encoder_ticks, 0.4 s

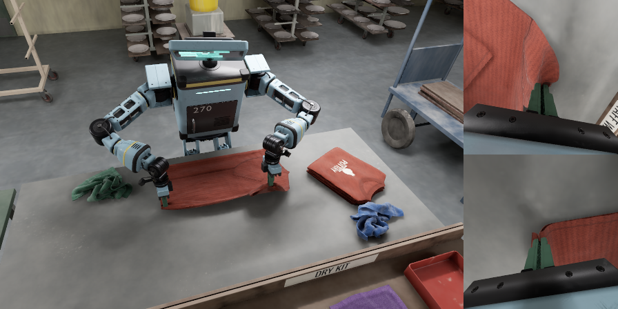R joints 81 60 -84 109 67 -74 -40, 453 -312 858, 12 1 -99, -99 -1 -12, 3. L joints 94 36 -84 97 73 -86 -29, 521 174 939, 13 0 -99, 99 1 13, 3. Torso joints 474. Base. Camera 1445 -306 2004, -72 22 -66, 28 96 3
2974,2728,1095,3285,2810,1206,1598,3,3119,2463,1096,3152,2879,1069,1715,3,474,0,0,2048

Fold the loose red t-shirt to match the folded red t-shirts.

2962,2775,1099,3371,2753,1228,1650,5,3137,2529,1093,3336,2850,1049,1830,0,473,0,0,2048
